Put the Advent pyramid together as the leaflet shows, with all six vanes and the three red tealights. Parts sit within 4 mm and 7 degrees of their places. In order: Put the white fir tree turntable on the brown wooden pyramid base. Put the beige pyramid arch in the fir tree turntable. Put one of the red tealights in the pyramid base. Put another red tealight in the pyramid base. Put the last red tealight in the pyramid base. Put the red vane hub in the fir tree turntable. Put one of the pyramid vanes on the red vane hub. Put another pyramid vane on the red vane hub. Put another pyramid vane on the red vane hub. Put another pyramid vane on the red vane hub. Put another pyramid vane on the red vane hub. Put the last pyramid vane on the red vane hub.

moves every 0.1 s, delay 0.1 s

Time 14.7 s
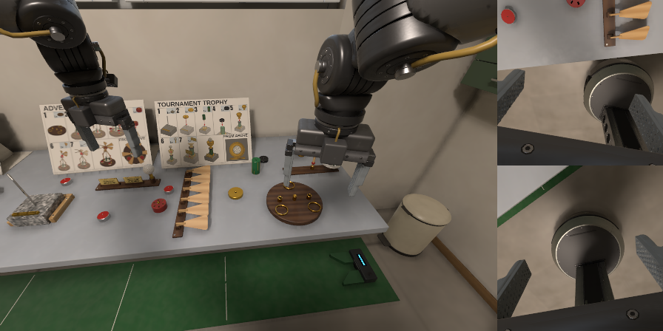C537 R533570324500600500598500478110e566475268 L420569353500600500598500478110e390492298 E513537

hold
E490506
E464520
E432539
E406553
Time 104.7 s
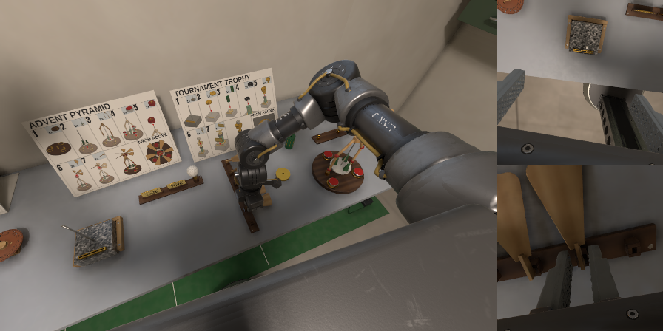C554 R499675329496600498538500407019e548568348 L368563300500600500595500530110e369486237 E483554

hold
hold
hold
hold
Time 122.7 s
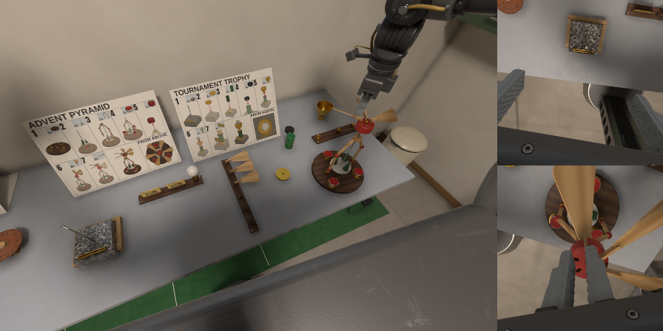C554 R582603375504600498552499585013e614521328 L368562300500600500595500530110e369486237 E483554

R460504492499458499500
R461514492499455500500
R463519493499455501500e481500512
R465521493500456501500e479501512
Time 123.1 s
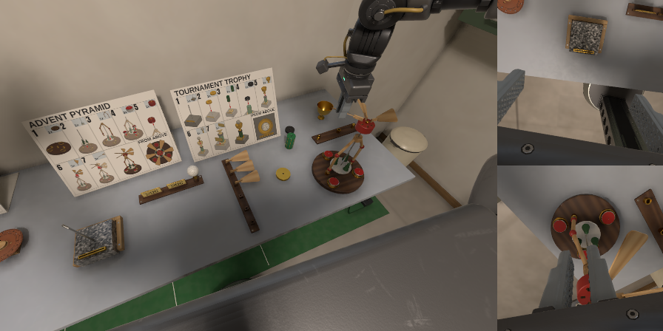C554 R566605372505600501493500600016e607517332 L368563300500600500595500530110e369486237 E483554

R464522492500456500500
R464523492500455500500e479513515
R464523493500455500503e481516515
R466524494500456501500e478516514
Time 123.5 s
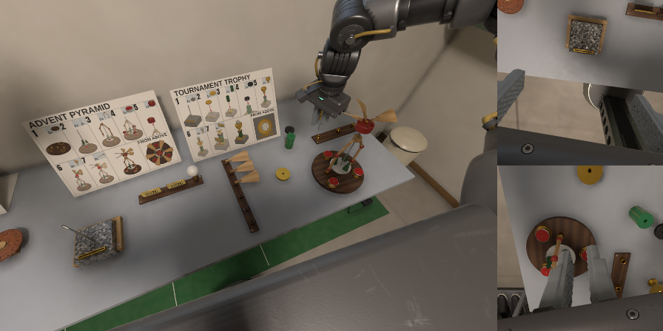C554 R553614369504600503440500580016e597519338 L368562300500600500595500530110e369486237 E483554

R466525493499456501500e477515513
R466525493499455501500
R467525493500455500500
R467525493501456500500
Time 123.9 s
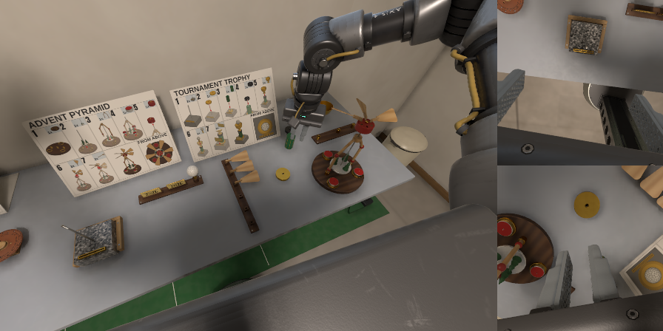C554 R538624366501600504404500528019e587526343 L368562300500600500595500530110e369486237 E483554

R467526493500456500500
R467527492500455501500e475521509
R467527493500455501500e474522508
R468527493500456500500
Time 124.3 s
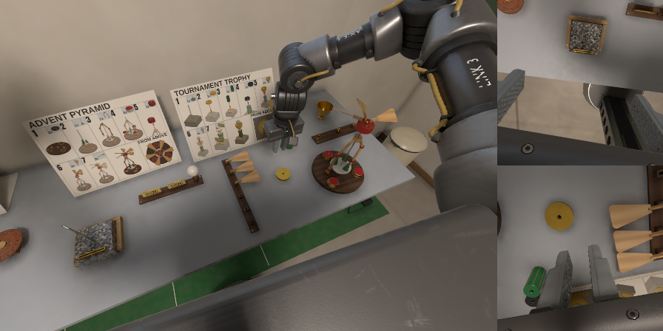C554 R524635363499600504407501464019e575532348 L368563300500600500595500530110e369486237 E483554

R467526493500455500500
R468526492500456500500
R468527492500456500500e469523502
R468528492500455501500e470523501
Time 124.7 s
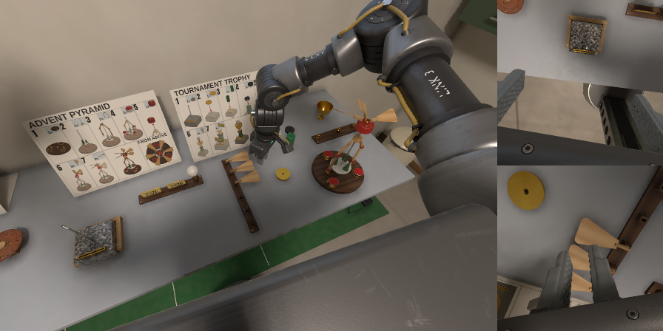C554 R511646360497600503447501415019e561540350 L368562300500600500595500530110e369486237 E483554

R468527493500456501500e467521499 Le499499501
R467527493500458500500e465525497
R468529492500462500500
R473523494500471500500
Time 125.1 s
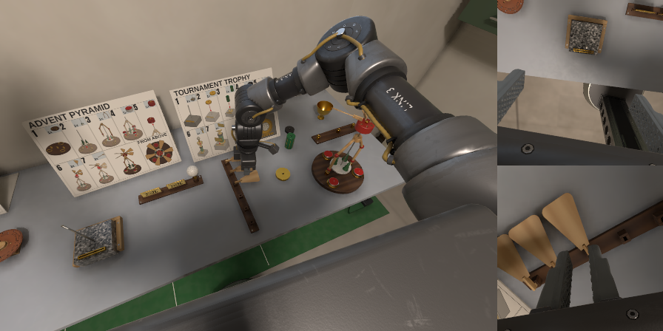C554 R497658357496600500508500400019e547550349 L368562300500600500595500530110e369486237 E483554

R481516496500480500500e479515495
R490508497500490500500
R498503499
hold
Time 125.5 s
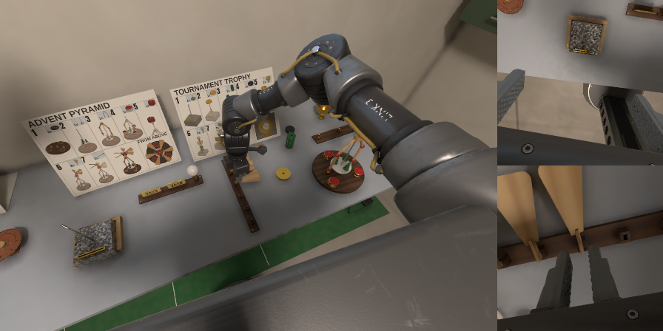C554 R489665355497600498538500408019e538556347 L368562300500600500595500530110e369485237 E483554

hold
R500506499
R500512499
R500515499500500501500
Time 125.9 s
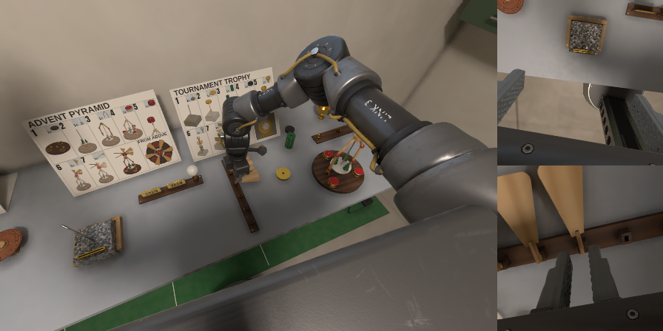C554 R489666355496600498538500407019e538557347 L368562300500600500595500530110e369485237 E483554

R500514500
R501513500
R500511500
R500506500
